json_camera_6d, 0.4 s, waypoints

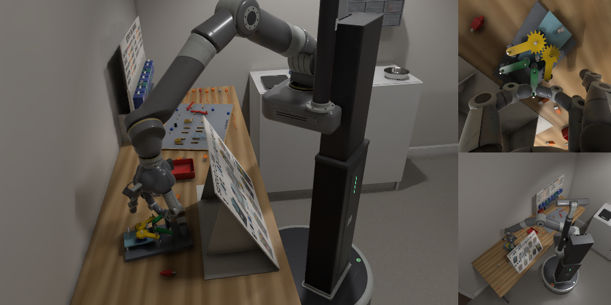R -189 174 1078, 6 85 53, -78 -29 55, 5, tips 0 -17 158, 30 95 177, 0 12 161, -30 94 176. Base. Camera 1611, -4 -87 -50
{"arm": {"position": [-0.189, 0.174, 1.078], "rotation": [-0.621, 0.449, -0.642, -0.781, -0.288, 0.554], "gripper": 0.005, "thumb": [0.000, -0.017, 0.158], "index": [0.030, 0.095, 0.177], "middle": [0.000, 0.012, 0.161], "ring": [-0.030, 0.094, 0.176]}, "base": [0.000, 0.000, 0.000]}

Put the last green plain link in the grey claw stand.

{"arm": {"position": [-0.188, 0.178, 1.081], "rotation": [-0.622, 0.449, -0.642, -0.781, -0.288, 0.555], "gripper": 0.000, "thumb": [0.000, -0.009, 0.154], "index": [0.030, 0.095, 0.176], "middle": [0.000, 0.000, 0.154], "ring": [-0.030, 0.095, 0.176]}, "base": [0.000, 0.000, 0.000]}
